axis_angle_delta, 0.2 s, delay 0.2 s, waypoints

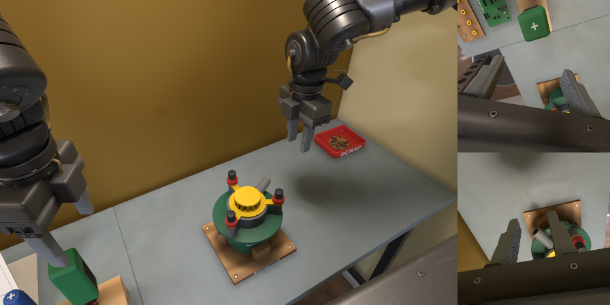R 486 -108 1020, 0 0 -100, -100 -7 0, 36. L 385 345 1094, 0 0 -100, 90 -43 0, 74. Camera 70 231 1432, 71 -29 -65, -41 -91 -4

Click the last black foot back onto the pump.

right position: 4.4 -9.7 0.0; rotation: -0.67 -0.67 -0.32 0.5
left position: 0.0 0.0 0.0; rotation: 0.79 -0.57 -0.23 0.1
